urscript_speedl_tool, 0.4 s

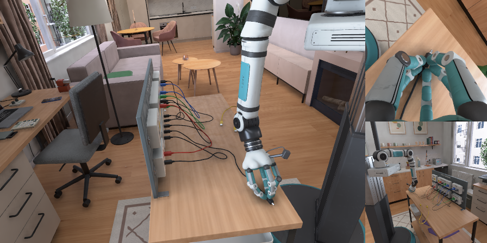R 227 591 527, 16 79 -59, -98 18 -3, 13, tips 0 -14 145, 14 -5 145, 8 12 145, -8 13 145, -14 -6 145. Base. Camera 1410, -4 48 87, 100 9 0

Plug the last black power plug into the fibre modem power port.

speedl(in_tool([0.007, -0.002, -0.008, 0.00, 0.00, 0.00]), a=5)
rq_move(245)
set_thumb([0.000, 0.003, 0.000])
set_index([0.000, 0.000, 0.000])
set_middle([-0.002, -0.003, 0.000])
set_ring([0.002, -0.003, 0.000])
set_little([0.003, 0.001, -0.001])
set_base([0.000, 0.000, 0.000])
